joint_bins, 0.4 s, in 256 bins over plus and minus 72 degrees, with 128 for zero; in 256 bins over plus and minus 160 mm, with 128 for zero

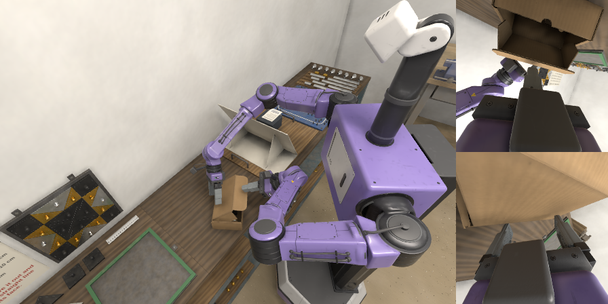R joints 88 31 66 77 -40 -53 -165, 566 -68 97, 0 54 -84, -42 77 49, 90. L joints 81 4 65 115 -123 -126 -11, 427 -65 170, 90 -6 -43, 1 99 -10, 0. Torso joints 819. Base. Camera 386 493 976, 12 -69 -72, -99 -8 -9

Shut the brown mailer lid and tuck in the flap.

127 127 128 127 128 128 127 243 118 122 117 116 113 118 139 0 128 128 128 128
